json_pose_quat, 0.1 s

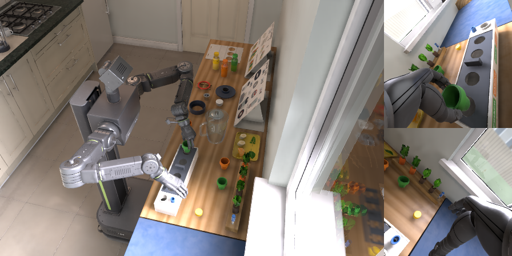R 468 -362 1111, 0 0 -100, 100 0 0, 81, tips 13 -10 103, 18 89 104, 3 90 105, -11 90 102, -24 88 86. L 427 18 990, 0 0 -100, -71 70 0, 47, tips 13 -9 104, 20 -68 105, 5 -68 105, -9 -36 47, -18 -35 42. Base. Camera 732 -1112 2306, -17 68 -71, 97 23 0
{"right": {"position": [0.468, -0.362, 1.111], "rotation": [0.001, -0.707, -0.707, 0.000], "gripper": 0.081, "thumb": [0.013, -0.010, 0.103], "index": [0.018, 0.089, 0.104], "middle": [0.003, 0.090, 0.105], "ring": [-0.011, 0.090, 0.102], "little": [-0.024, 0.088, 0.086]}, "left": {"position": [0.427, 0.018, 0.990], "rotation": [0.001, -0.386, 0.923, -0.002], "gripper": 0.047, "thumb": [0.013, -0.009, 0.104], "index": [0.020, -0.068, 0.105], "middle": [0.005, -0.068, 0.105], "ring": [-0.009, -0.036, 0.047], "little": [-0.018, -0.035, 0.042]}, "base": [0.000, 0.000, 0.000]}

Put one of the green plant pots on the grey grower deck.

{"left": {"position": [0.427, 0.018, 0.983], "rotation": [0.005, -0.386, 0.923, -0.002], "gripper": 0.032, "thumb": [0.014, -0.023, 0.103], "index": [0.019, -0.062, 0.105], "middle": [0.005, -0.061, 0.104]}}
